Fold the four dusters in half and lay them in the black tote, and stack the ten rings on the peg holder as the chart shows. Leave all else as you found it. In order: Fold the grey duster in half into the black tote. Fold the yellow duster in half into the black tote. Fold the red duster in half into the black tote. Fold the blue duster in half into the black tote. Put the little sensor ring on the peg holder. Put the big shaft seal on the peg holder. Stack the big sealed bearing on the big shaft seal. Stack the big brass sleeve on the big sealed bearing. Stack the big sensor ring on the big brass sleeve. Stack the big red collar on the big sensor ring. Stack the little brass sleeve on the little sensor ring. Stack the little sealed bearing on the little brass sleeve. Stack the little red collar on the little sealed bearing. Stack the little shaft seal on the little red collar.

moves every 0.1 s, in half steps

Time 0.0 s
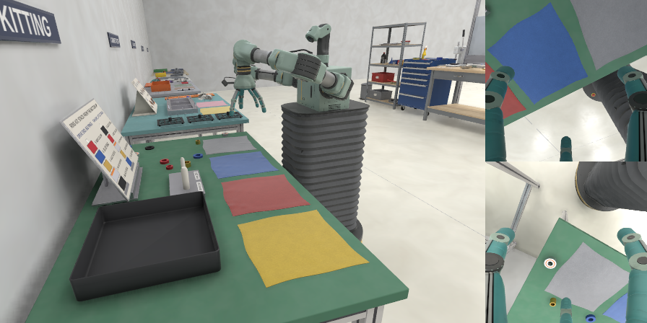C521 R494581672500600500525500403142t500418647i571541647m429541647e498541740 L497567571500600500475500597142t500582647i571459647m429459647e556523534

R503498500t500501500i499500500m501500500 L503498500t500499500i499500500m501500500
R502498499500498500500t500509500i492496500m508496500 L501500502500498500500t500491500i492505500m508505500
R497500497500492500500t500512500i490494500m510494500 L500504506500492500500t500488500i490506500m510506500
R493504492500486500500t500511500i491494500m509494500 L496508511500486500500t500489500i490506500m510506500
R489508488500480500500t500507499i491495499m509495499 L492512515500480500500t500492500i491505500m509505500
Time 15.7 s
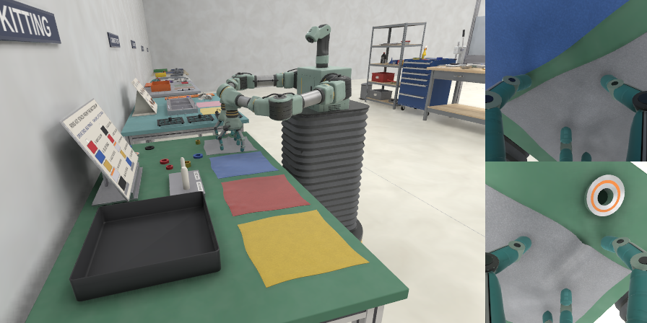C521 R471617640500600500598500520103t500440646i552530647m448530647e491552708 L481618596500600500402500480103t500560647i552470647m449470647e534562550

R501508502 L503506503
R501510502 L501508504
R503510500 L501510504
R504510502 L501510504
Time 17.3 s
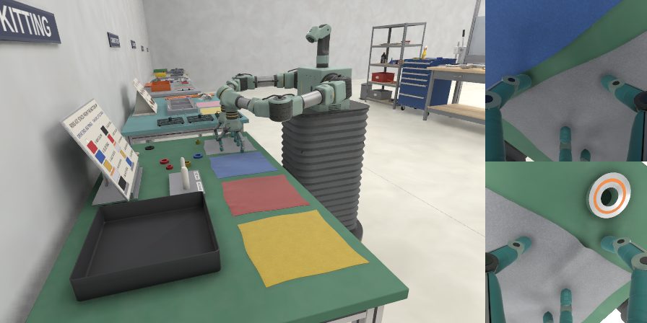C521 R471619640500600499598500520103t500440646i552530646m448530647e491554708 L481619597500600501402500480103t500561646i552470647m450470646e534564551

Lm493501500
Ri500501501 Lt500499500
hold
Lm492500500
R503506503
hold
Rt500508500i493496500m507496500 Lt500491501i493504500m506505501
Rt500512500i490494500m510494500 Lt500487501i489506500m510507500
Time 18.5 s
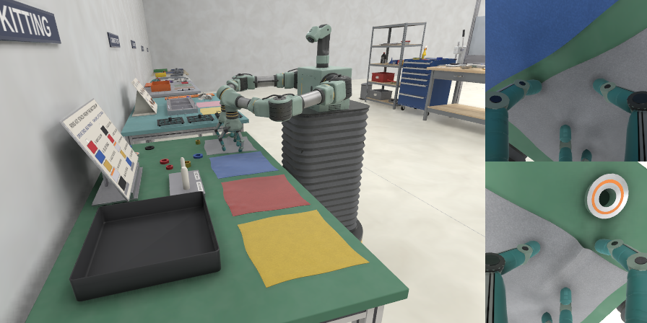C521 R471619641500600500598500520087t500453647i544526647m450528646e491554708 L481619598500600500402500480082t500549647i538478647m453472646e534564551

Rt500511500i490494500 Lt500488499i490506500
Rt500512500i490494500 Lt500488500i490506500
Rt500512500i490494500 Lt500488500i490506500
Rt500506500i490494500 Lt500498500i495503499m506504501
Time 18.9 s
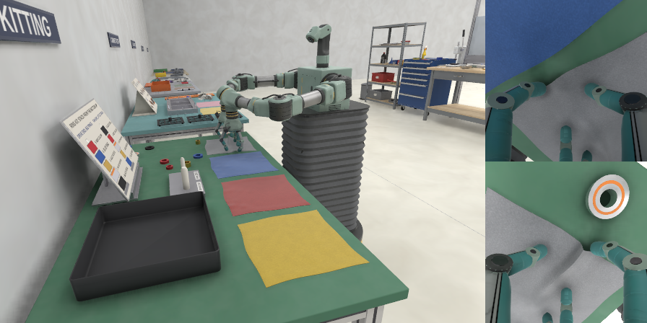C521 R471619641500600500598500520076t500464647i538523647m450529646e491554708 L481619597500600500402500480070t500536647i532481647m452472646e534563552

Rt500506500i490494500 Lt500492498i486508496m517510499
R506506500t500506499i489493499 Lt500486495i479512492m526516496
Rt500502499i498498499m502498500 Lt500484495i481512492m527517495
R504504499t500508498i490494498m512493500 Lt500487496i486508494m525515494
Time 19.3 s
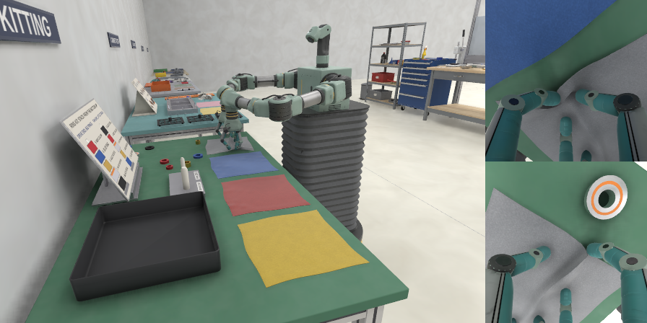C521 R471619641500600500598500520071t500468646i535520647m449529646e491554708 L480620598500600500402500480028t500521642i513493640m474485643e534564552

Rt500513496i483490495m521488499 Lt500490498i490506497m516509496
R501498502t500517495i479488493m526485497 L503496500500500500500t500511505i515491507m497498504
Rt500514495i483490493m525485495 Lt500506504i506497506m497498504
Rt500512497i488493496m519489495 Lt500498501i496502501m505503500
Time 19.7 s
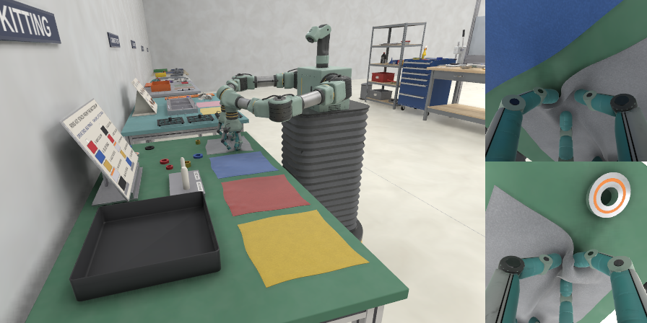C521 R471619640500600500598500520023t500486641i513507640m475515643e491554708 L481620597500600500402500480027t500521644i517490644m480488644e534564551

Rt500510498i491495498m511493497 Lt500489496i483510492m514508494
R503496500t500508499i493496499m508496498 Lt500489496i485509492m514508494
Rt500505500i496498500m503498500 Lt500494498i492505496m507505497
Rt500502502i500499502m498501502 Lt500499501i499501501m500500501
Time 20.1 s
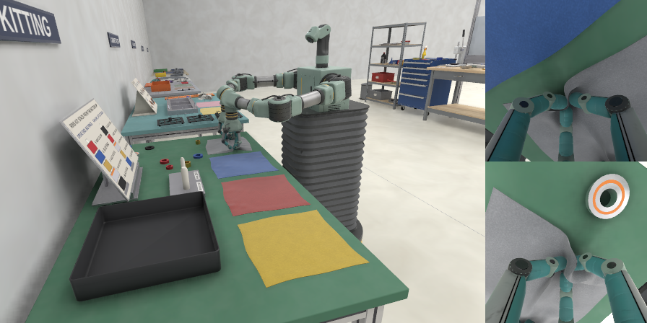C521 R471619641500600500598500520008t500493642i508506640m483510641e491553709 L480620598500600500402500480006t500514642i506497640m489494641e534564551

Rt500501502i502500503m494503503 Lt500501502i501499502m497498502
Rt500500502i503500503m494504503 Lt500502502i503499503m496498503
Rt500500502i503501503m495503503 Lt500502502i503498503m496497503
Rt500499502i503501502m496502502 Li503498503m496498503
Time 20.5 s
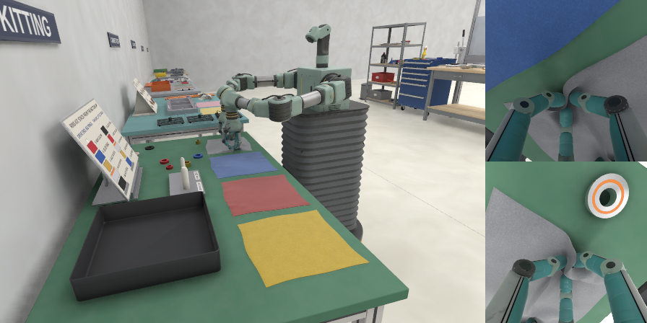C521 R471619641500600500598500520016t500493645i511507644m477514645e491553708 L481620598500600500402500480011t500514644i508495644m485491644e534564551

Lt500503502i503499502
Rt500484501i510506502m502499501 Li502499501
Rt500483501i514508502m498501501 Lm497498502
Rt500484501 Li501499501
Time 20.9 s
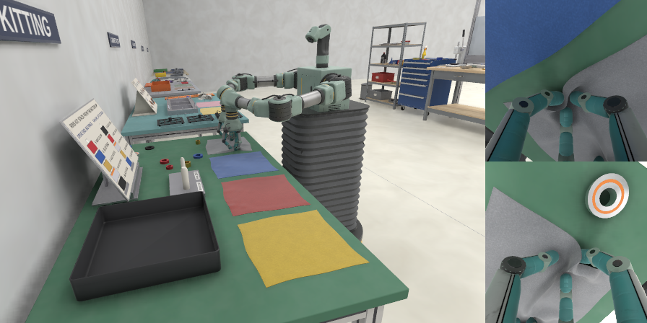C521 R471619641500600500598500520034t500478646i522513646m475514646e491553708 L481620598500600500402500480013t500515645i511494645m485491645e534564551

Rt500490500
Rt500494500
hold
hold
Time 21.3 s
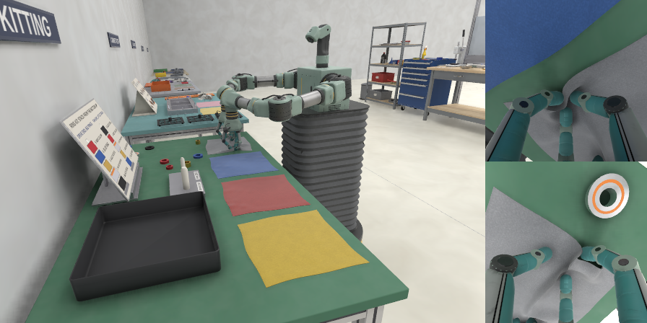C521 R471619641500600500598500520044t500470646i526515647m474515646e491553708 L481620597500600500402500480014t500515645i510494646m485491645e534564551

Li501500501
hold
Rt500502500i498499500m501500500 Li501500500
Rt500505500i496497500m504498500 Lt500497499i495503497m503502498
Ri496497500 Lt500491497i488507493m510506495
Rt500505500i496497500m504498500 Lt500487494i483510489m516509491
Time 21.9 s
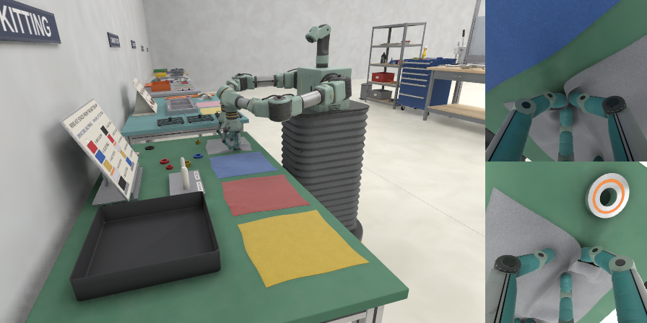C521 R471619641500600500598500520036t500474646i523513647m477514646e491553708 L480620597500600500402500480006t500512644i506496643m488493643e534564551

Rt500505500i495498500m504498500 Lt500488494m514508492
Rt500505500i495498500m504498500 Li486508491
Rt500505500i495498500m504497500
Rt500505500i495497500m504497500
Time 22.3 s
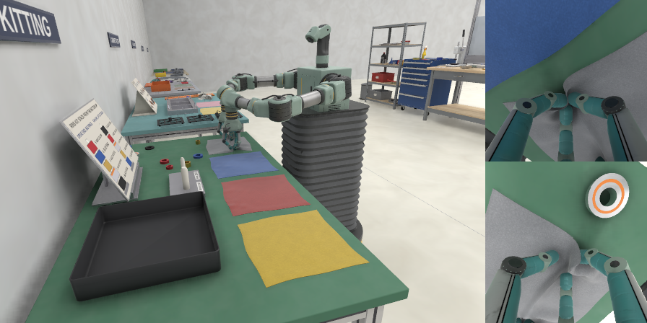C521 R471619641500600500598500520025t500481646i517510647m480512647e491553708 L480620598500600500402500480004t500512644i506497643m490494642e534564551

Rt500505500i495497500m505497500
Rt500505500i495497500m505497500 Lt500488494
Rt500505500i495497500m505497500
Rt500505500i495497499m506497499
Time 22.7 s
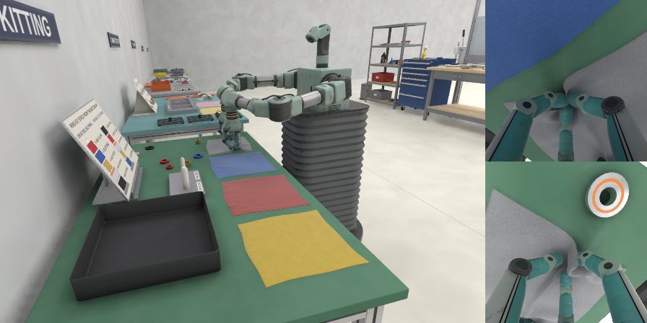C521 R472619640500600500598500520015t500487647i511507647m483510648e491553708 L480620598500600500402500480004t500512644i506497643m490494642e534564551

Rt500505500i495497500m507496499
Rt500505500i495497500m506497499
Rt500505500i496497500m502499499
Rt500505500i494497499
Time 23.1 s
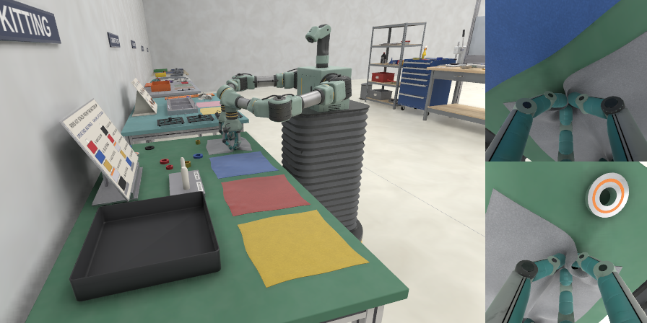C521 R471619640500600500598500520007t500491647i508505648m486508647e491553708 L480620598500600500402500480004t500511644i506497643m490494642e534564551

Rt500506499i494496499
Rt500503498i496497498m503499499
Rt500510495i488492492m511494495
Rt500516491i481487486m518490490
Rt500519489i477485483m520488487
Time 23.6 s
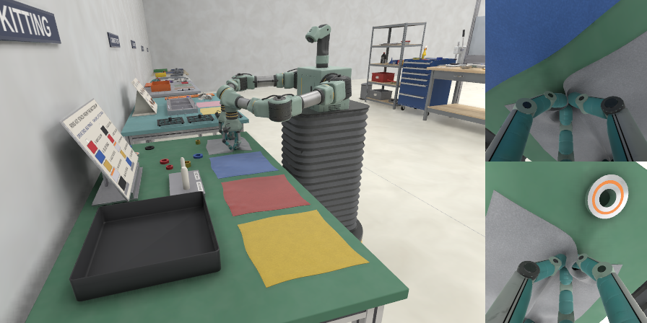C521 R471619641500600500598500520002t500493647i506506648m490506645e491553708 L480620598500600500402500480004t500511644i506497643m490494642e534564551

hold
R503500500m518490488
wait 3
R503498500 L503498500
R503496500 L503496500
R503492500 L503492500
R503488500 L503486500
R503482500 L501482502i485508490
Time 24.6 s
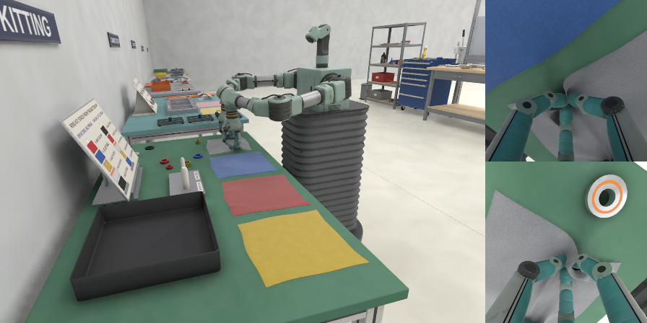C521 R471618641500600500598500520001t500493647i506506648m491505645e491553708 L481619597500600500402500480004t500511644i506497643m490494642e534563551

R503480500 L501480502
R501476502 L501476502
R501472502 L503472500
R501468502 L503468500
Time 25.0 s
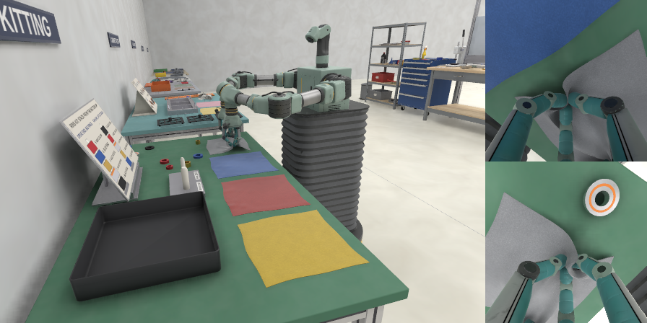C521 R471614641500600500598500520001t500493647i506506648m491505645e491550709 L480614598500600500402500480004t500511644i506497643m490494642e533561551

R503464500 L503464500
R504460502 L501460502
R503456500 L501456502
R501454502 L504454502
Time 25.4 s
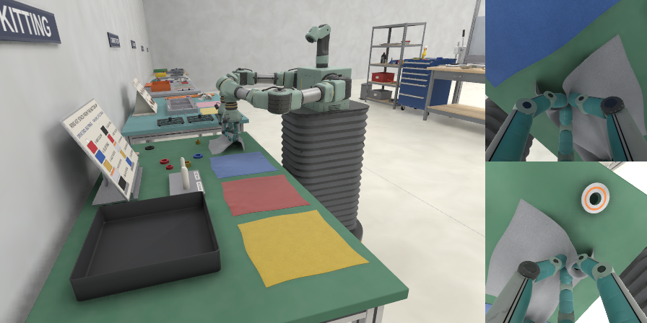C521 R471607641500600500598500520001t500493647i506506648m491505645e491546709 L480607598500600500402500480004t500511644i506497643m490494642e533556551

R501454502 L504454502
R504454502 L503454500
R503454500 L501454502
R503454500 L501454502
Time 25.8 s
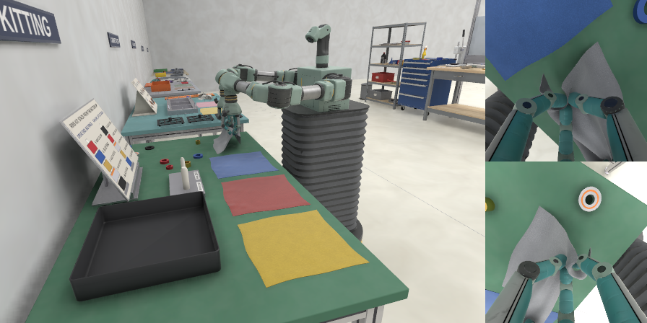C521 R471599641500600500598500520001t500493647i506506648m491505645e492540709 L480599598500600500402500480004t500511644i506497643m490494642e533550551

R503454500 L501454502
R504454502 L503454500
R501454502 L503454500
R501454502 L503454500
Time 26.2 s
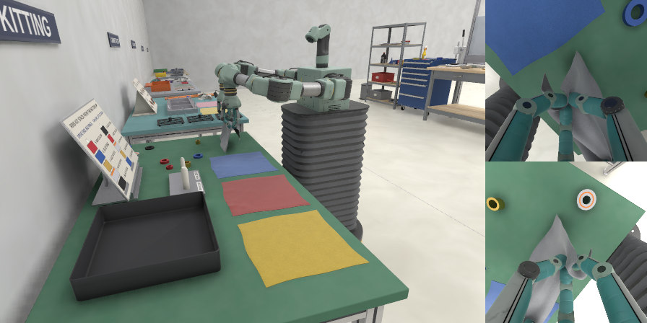C521 R471590641500600500598500520001t500493647i506506648m491505645e493535708 L480591598500600500402500480004t500511644i506497643m490494642e533544552

R503456500 L503456500
R503460500 L503460500
R503466500 L503466500
R503474503 L503474500
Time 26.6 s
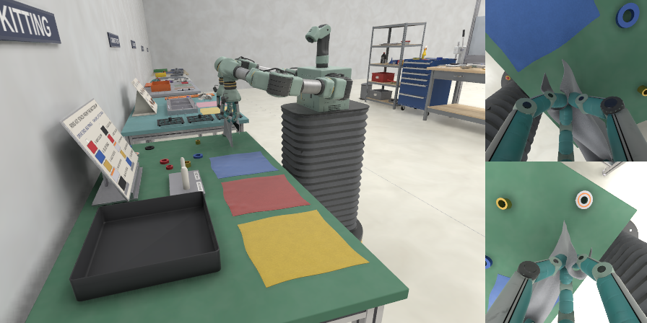C521 R471584640500600500598500520001t500493647i506506648m491505645e494530708 L481584598500600500402500480004t500511644i506497643m490494642e533539553

R501480502 L503480500
R501486502 L501488502
hold
hold
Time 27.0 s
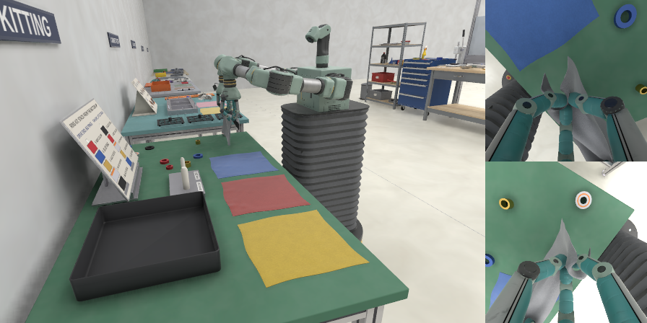C521 R471582641500600500598500520001t500493647i506506648m491505645e494528707 L480583598500600500402500480004t500511644i506497643m490494642e533537553

L503496500
hold
hold
hold
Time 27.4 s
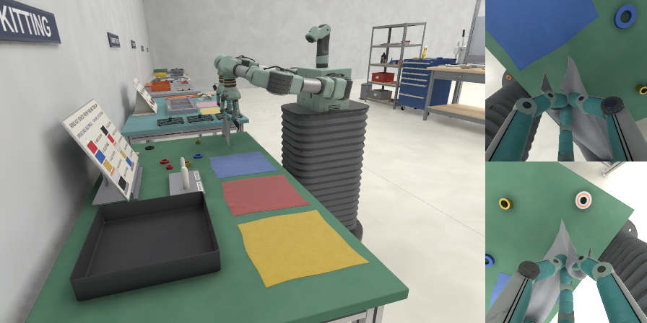C521 R471582641500600500598500520001t500493647i506506648m491505645e494528707 L480582598500600500402500480004t500511644i506497643m490494642e533537553

hold
hold
hold
hold
